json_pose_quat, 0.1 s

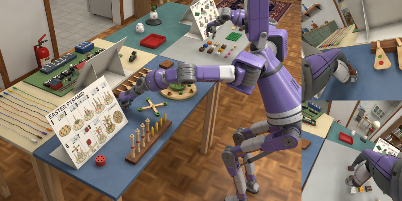R 543 -440 190, 1 1 -100, 91 -42 0, 22, tips 15 21 124, 15 72 125, 7 44 74, -10 40 66. L 714 388 25, 15 -16 -98, -84 -54 -4, 8, tips 15 -29 125, 15 -60 126, 6 -44 74, -10 -40 66. Base. Camera -232 1632 1167, 43 -69 -58, -85 -53 0
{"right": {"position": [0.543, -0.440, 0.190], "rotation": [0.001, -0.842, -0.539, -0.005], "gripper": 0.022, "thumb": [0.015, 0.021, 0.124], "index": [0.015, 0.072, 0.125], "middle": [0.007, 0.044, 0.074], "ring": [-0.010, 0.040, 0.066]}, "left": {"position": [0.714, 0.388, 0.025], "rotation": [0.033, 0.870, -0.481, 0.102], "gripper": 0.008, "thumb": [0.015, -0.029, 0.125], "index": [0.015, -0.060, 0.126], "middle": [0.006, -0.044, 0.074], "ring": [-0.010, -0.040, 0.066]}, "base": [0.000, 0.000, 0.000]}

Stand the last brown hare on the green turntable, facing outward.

{"right": {"index": [0.016, 0.072, 0.125], "ring": [-0.010, 0.040, 0.065]}, "left": {"position": [0.713, 0.386, 0.029], "rotation": [0.033, 0.868, -0.484, 0.101], "gripper": 0.000, "thumb": [0.016, -0.038, 0.122], "index": [0.017, -0.051, 0.122], "middle": [0.007, -0.044, 0.072], "ring": [-0.010, -0.040, 0.064]}}
